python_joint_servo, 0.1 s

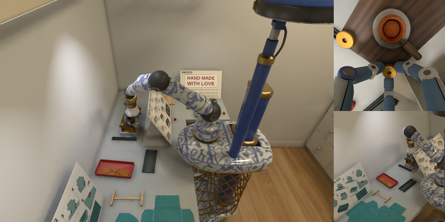R joints -13 49 -45 101 44 50 120, 507 -159 101, -1 1 -100, -99 -13 0, 20, tips 0 -18 145, 16 9 146, -16 8 146. Torso joints 578. Base. Camera 308 827 993, -1 -78 -62, -100 1 1
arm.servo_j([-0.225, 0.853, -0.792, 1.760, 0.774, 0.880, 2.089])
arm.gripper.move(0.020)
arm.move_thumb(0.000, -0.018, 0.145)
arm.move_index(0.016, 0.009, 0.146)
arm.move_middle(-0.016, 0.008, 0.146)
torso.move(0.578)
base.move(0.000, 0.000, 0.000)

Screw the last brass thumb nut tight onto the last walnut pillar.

arm.servo_j([-0.236, 0.853, -0.801, 1.767, 0.781, 0.873, 2.122])
arm.gripper.move(0.005)
arm.move_thumb(0.000, -0.012, 0.143)
arm.move_index(0.007, 0.005, 0.142)
arm.move_middle(-0.008, 0.002, 0.141)
